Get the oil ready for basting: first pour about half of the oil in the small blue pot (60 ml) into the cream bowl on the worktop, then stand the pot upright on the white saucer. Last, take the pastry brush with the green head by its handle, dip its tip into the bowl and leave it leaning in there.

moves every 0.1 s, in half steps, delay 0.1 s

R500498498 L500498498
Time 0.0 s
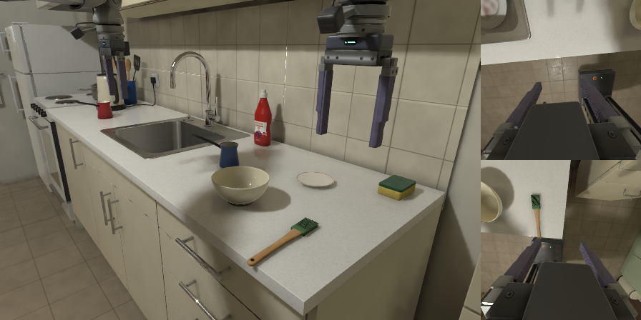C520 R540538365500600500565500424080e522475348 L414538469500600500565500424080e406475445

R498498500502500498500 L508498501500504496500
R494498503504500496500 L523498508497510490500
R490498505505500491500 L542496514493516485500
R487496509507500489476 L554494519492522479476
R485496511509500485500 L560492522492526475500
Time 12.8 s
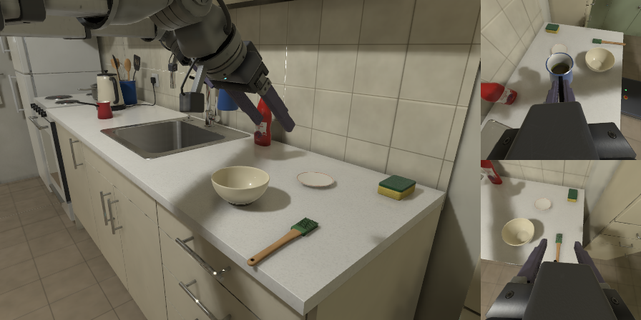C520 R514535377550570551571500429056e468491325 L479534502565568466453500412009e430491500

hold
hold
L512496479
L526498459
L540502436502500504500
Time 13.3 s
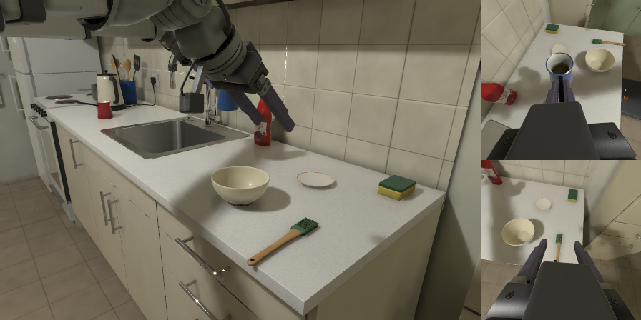C520 R514535378551570551571500429056e468491325 L480534501565568466453500411009e430491499

L545506423503500506500
L548510411505500510500
L544514408505500512500
L537520404507500513500
L529522401507500515500
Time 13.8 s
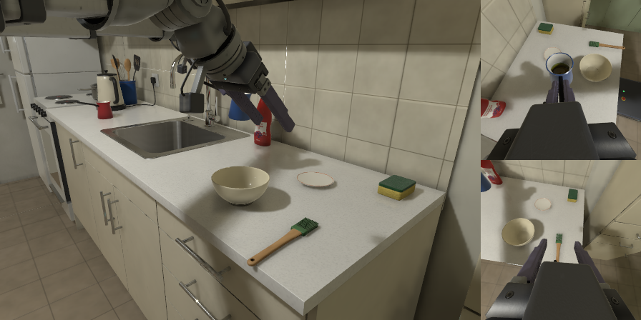C520 R514535378551570551571500429056e468491325 L491537482560573469454500411009e442491479

L521524400508500519500
L511526403510500521500
L501528405512502525500
L491528404513502527500
L484526411513500527500
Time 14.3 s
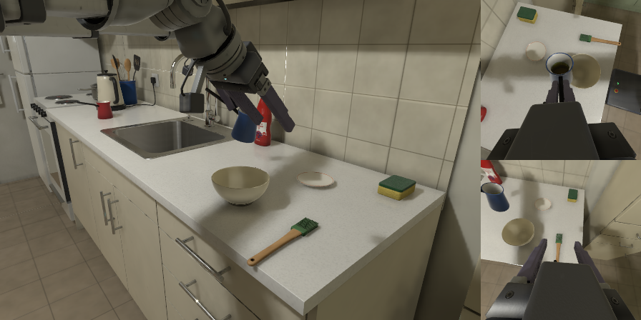C520 R514535378551570551571500429056e468491325 L495545458546586476453500412009e452491452

L479520422510500525500
L478514440508500519500
L482508457507500515500
L488502477
hold
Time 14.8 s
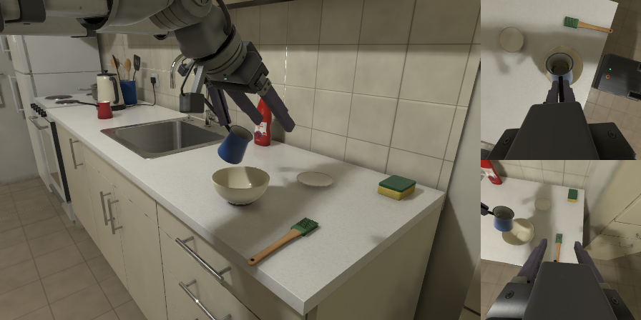C520 R514535377551570551571500429056e468491325 L490551440528595484454499411009e457491431

hold
hold
hold
L500496498500500502500
hold
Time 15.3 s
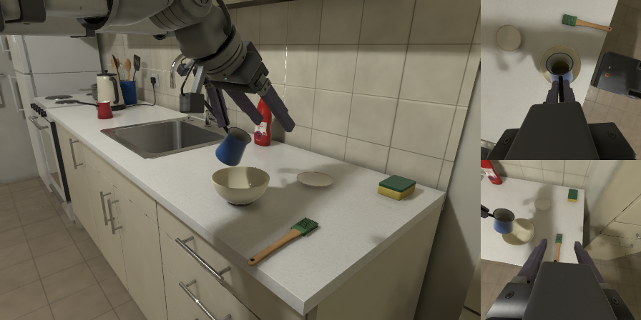C520 R514535377551570551571500429056e468491325 L490551439527595485454499411009e457491429

hold
hold
hold
L496500500505500508500
L494506501507500515500
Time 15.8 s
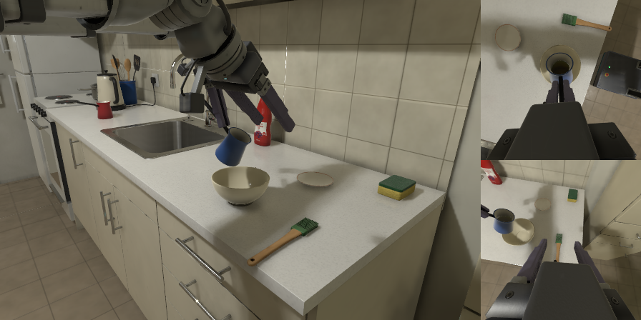C520 R514535377551570551571500429056e468491325 L490551439526595485454498411009e457491429

L498508500512502525500
L500508502515500529500
L500504502515500529500
L498500500512500525500
L498496498510500521500
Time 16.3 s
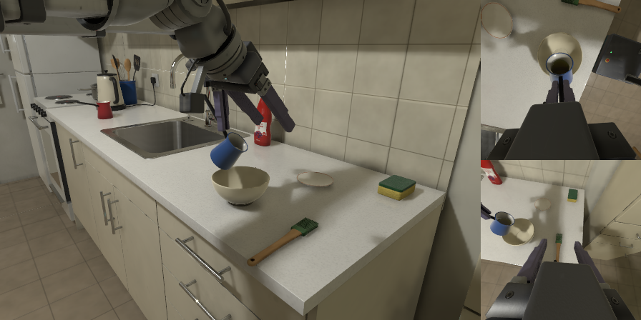C520 R514535377551570551571500429056e468491325 L489554440506600495454498411009e468491425

L500494498508500517500
L500494498507500515500
L502492498507500513500
L502492496505500514500
L502490498505500512500
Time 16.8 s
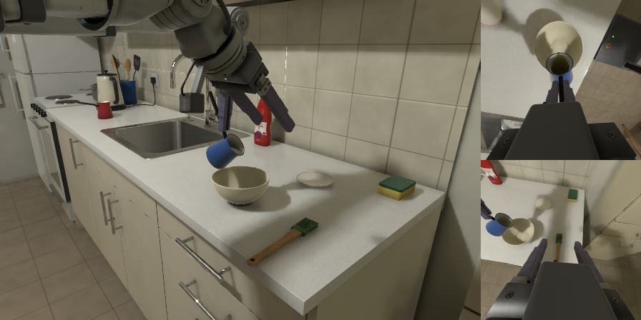C520 R514535377551570551571500429056e468491325 L489554440490599503454498411009e477491421

L502490498505500512500
L502490498507500513500
L502488498507500513500
L504488498507500513500
L504488496505500514500
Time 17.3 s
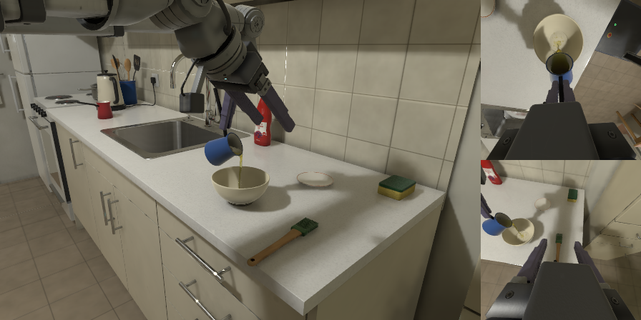C520 R514535377551570551571500429056e468491325 L490552440478597509454498411009e484491418

L504486496505500512500
L502486498505500512500
L502484498507500513500
L504484496507500513500
L504486496505500512500
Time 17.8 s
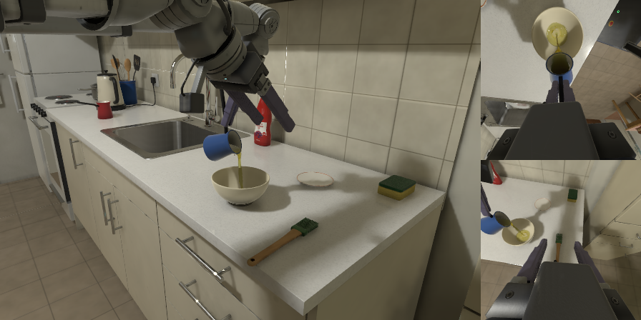C520 R514535377551570551571500429056e468491325 L491550439467593514455497411009e491491415

L502490498503500506500
hold
L500496498
hold
hold
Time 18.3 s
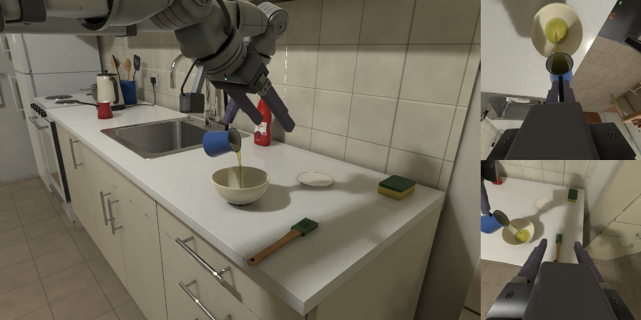C520 R514535377551570551571500429056e468491325 L491548439462591516455497411009e495491414

hold
hold
hold
hold
L496504500497500492500
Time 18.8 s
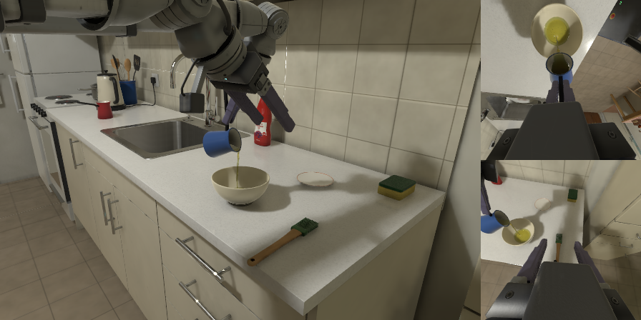C520 R514535377551570551571500429056e468491325 L491548439462591516455497411009e495491414

L492512501492500483500
L488516501488500475500
L490516503487500469500
L492514503485500467500
L492510503485500465500
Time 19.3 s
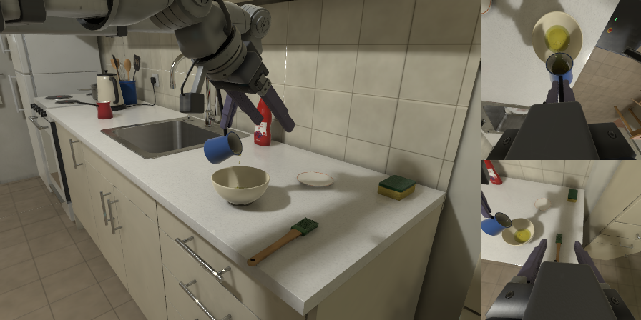C520 R514535377551570551571500429056e468491325 L490552439477597509454498411009e485491417

L494504501483500465500
L498498498485500465500
L500492500485500467500
L504486498485500467500
L516482500483500465500
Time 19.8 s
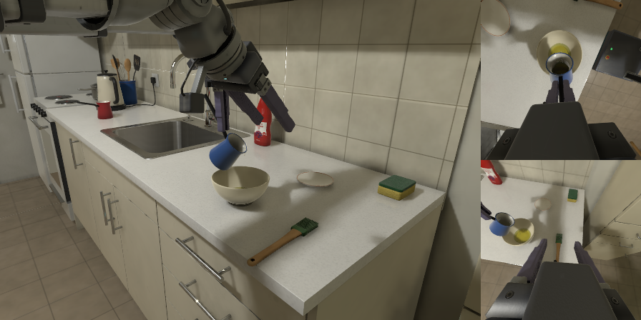C520 R514535377551570551571500429056e468491325 L489554440508600494454499411009e467491425

L532476503485498465500
L557472511485494467500
L582470516487490469500
L597466525487488471500
L599464531489488471500
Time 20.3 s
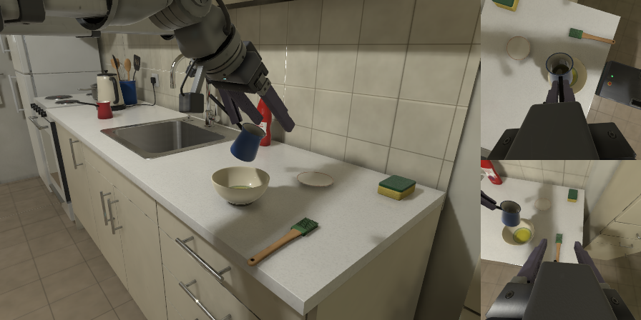C520 R514535377551570551571500429056e468491325 L500548441537591482457499410009e461491434

L596462537489488473500
L594460541491488473500
L591460548492488475500
L587460554494486476500
L584464560494486478500
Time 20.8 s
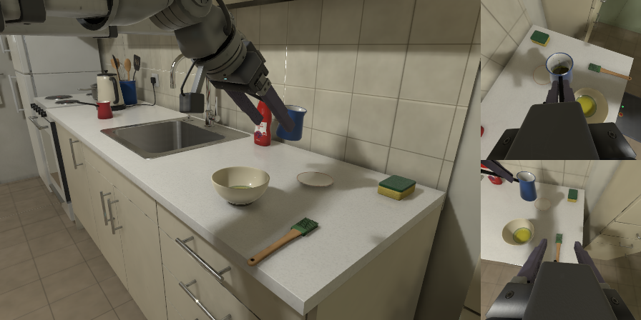C520 R514535378551570551571500429056e468491325 L525540451559578479466500406009e472491445

L576468561496486482500
L559476553497488488500
L540484540499492492500
L520490522
L507492507500498498500
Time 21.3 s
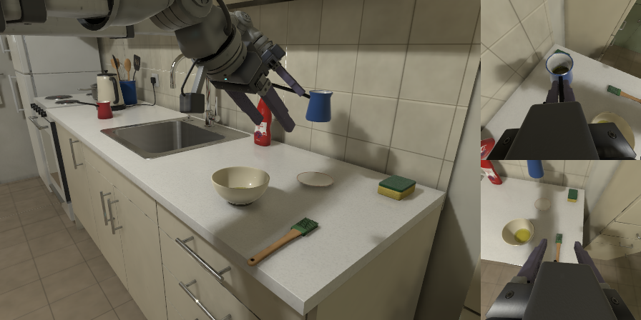C520 R514535378551570551571500429056e468491325 L543534465571568483476500403009e482491457

hold
hold
hold
hold
hold
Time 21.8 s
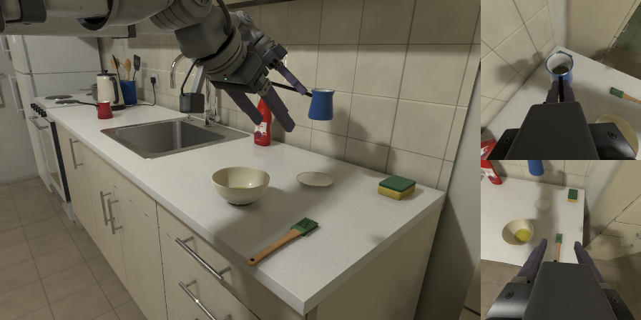C520 R514535377551570551571500429056e468491325 L544534466572568484477500403009e482491457

L498496498
R498504498 L498500498
R498514498e500516500 L498510498e498516500
R500526498e500528500 L500524498e498528500
R500538498e502540500 L500536498e500540500
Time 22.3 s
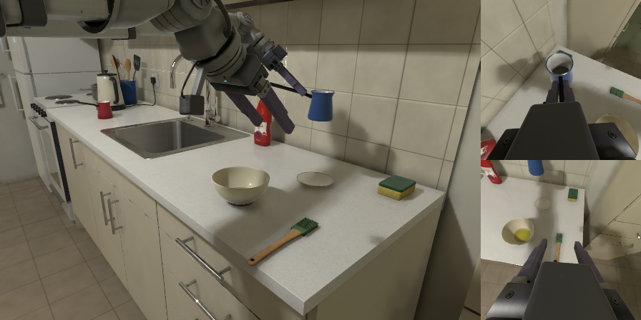C520 R514536377550570551571500429056e468492325 L544535466572568483477500403009e482492457

R500548498e502546502 L500546498e502546500
R500558498e505548506 L498554498e504548500
R500556498e505548506 L498554498e504548500
R498554498e502546504 L500552498e502546500
R498554498e502546502 L500550498e502546500
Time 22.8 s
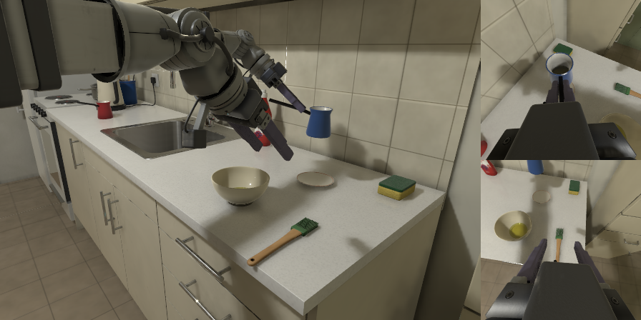C520 R514548377550571550571500429056e469504326 L544547466570569484477500403009e483504457

R498552498e502546502 L498548498e500546500
R500550498e500548502 L498548498e498548500
R500552498e500546502 L498550498e500546500
R500552498e502546502 L500548498e500546500
R498552498e502546502 L500550498e500546500
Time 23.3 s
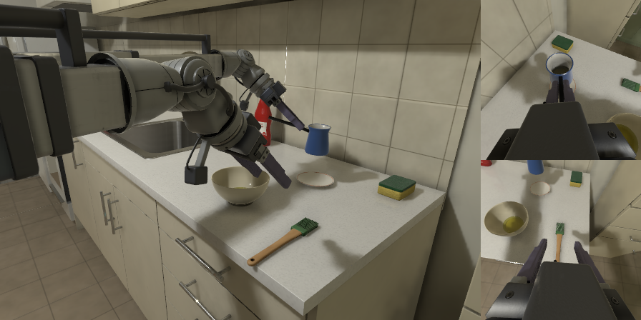C520 R514561377550571550571500429056e468516326 L544560466570569484477500403009e483516457

R498552498e500546502 L500548498e500546500
R498550498e500546502 L498548498e498546500
R500550498e500546502 L498546498e498546500
R500552498e502548502 L498548500e500548500
R500548498e500546500 L500546500e498546500
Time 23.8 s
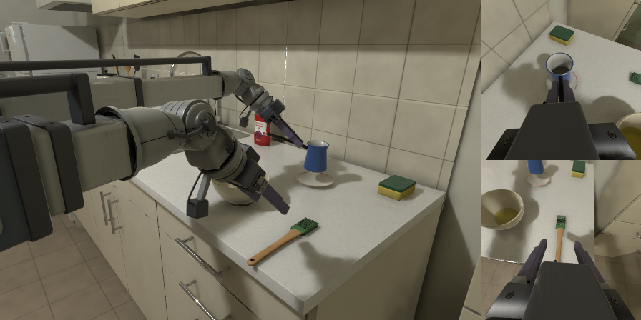C520 R514573377550571550571500429056e468529325 L544572466570569484477500403009e483529457

R500542498e498548496 L500538500e496548500
R498528498e496536496 L498526498e494536501
R498514500e498518498 L498512498e496518498
hold
hold
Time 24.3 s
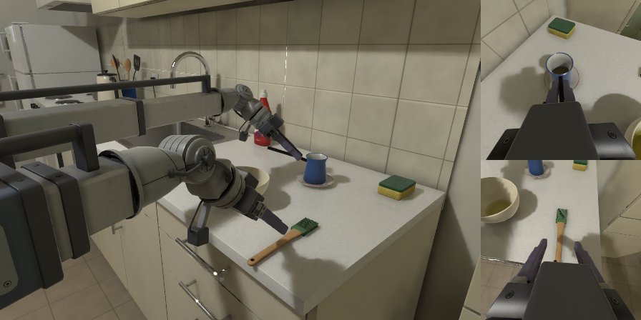C520 R514582377550570551571500429056e468539325 L544581466572567484477500403009e482539457

L498498498500500500525
R500498498
hold
L500498498
hold
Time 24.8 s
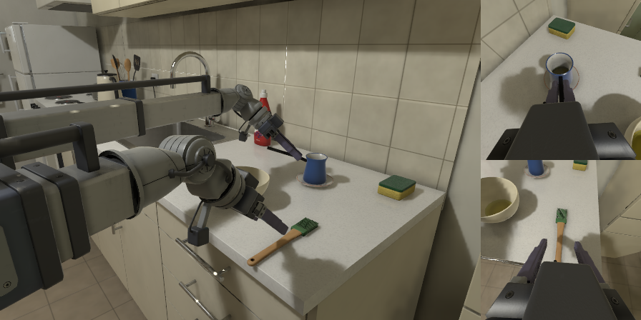C520 R514582377550570551571500429056e468539325 L544581466572567484478500403011e482539457

hold
hold
hold
L500498498500500500522
L498490500500500496500
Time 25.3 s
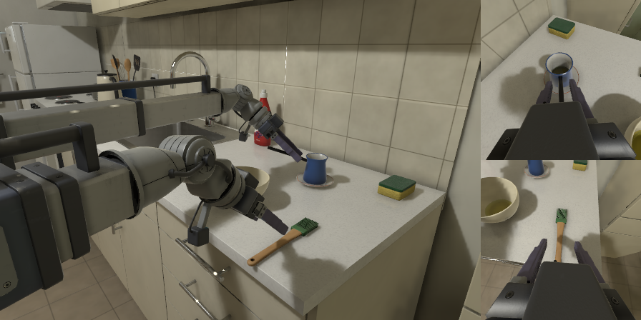C520 R514582377550570551571500429056e468539325 L544581466572568484477500403034e482539457

L496476500497500488500
L492458501494500478500
L490444499493500471500
L488434501493500467500
L488430501493500467500
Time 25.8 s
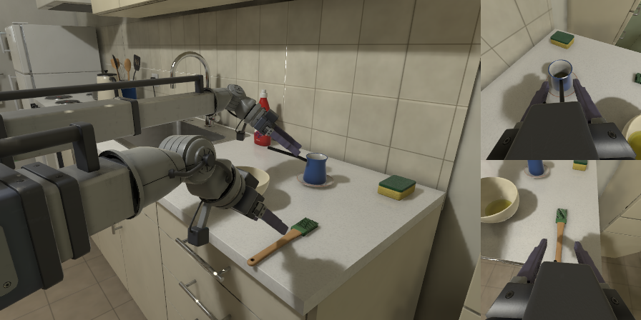C520 R514582377550570551571500429056e468539325 L542575466580557481477500403054e476539458

L490436501493500471500
L494448499496500476500
L496466500499500484500
hold
hold
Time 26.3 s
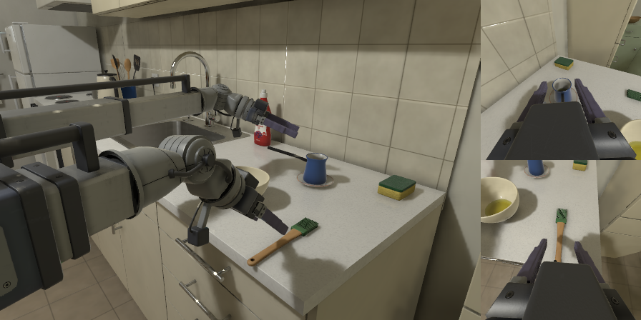C520 R514582377550570551571500429056e468539325 L540562467591536479478500403056e468539460

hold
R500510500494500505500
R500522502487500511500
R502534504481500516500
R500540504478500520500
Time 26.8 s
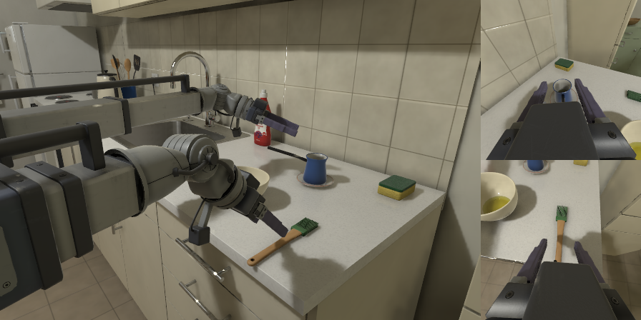C520 R514585378548573548571500429056e469539327 L540561467591535479477500403056e468539460

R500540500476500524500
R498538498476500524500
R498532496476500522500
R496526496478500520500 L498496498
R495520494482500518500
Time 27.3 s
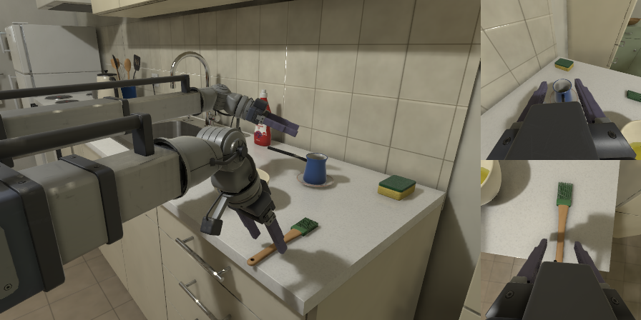C520 R514595378532589532571500430056e479539338 L540561467591535479477500403056e468539460

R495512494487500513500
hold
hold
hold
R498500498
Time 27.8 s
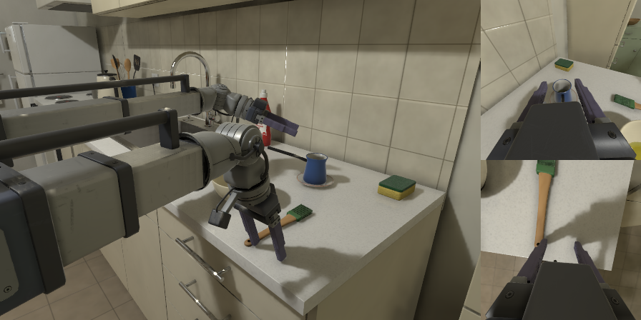C520 R514598378524594524571501429056e484539342 L540561467591535479477500403056e468539460

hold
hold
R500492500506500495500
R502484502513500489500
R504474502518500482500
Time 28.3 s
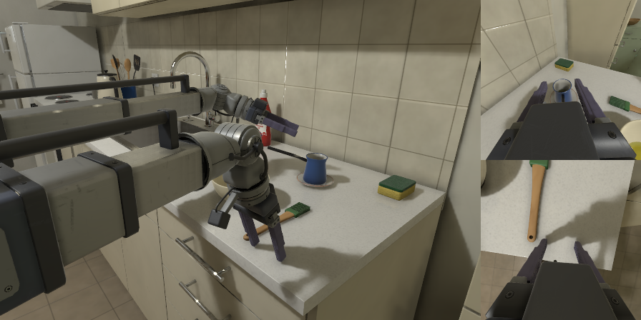C520 R513598378524594525571500430056e483539342 L540561467591535479477500403056e468539460

R504466504522500478500
R505460506524500476500
R504458504524500476500
R502462502520500480500
R502470502515498487500
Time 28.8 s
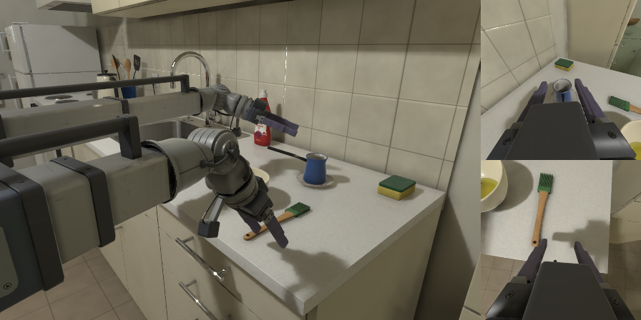C520 R515590379541582541571500429056e474539333 L540561467591535479477500403056e468539460

R502482502509498493500
hold
hold
hold
R498498520500502500500
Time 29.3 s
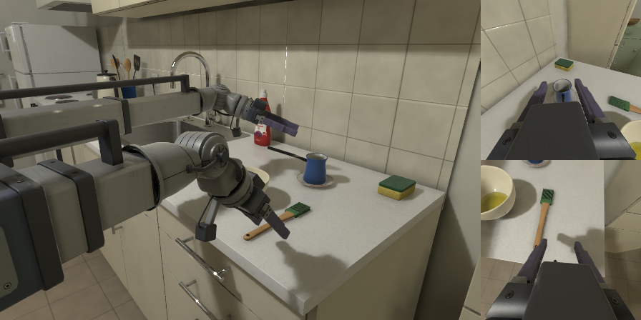C520 R515586379546576547572500430056e472539330 L540561467591535479477500403056e468539460

R496498547
R497498575
R496500585498502500500
R495512577493502507500
R493524555485502513500
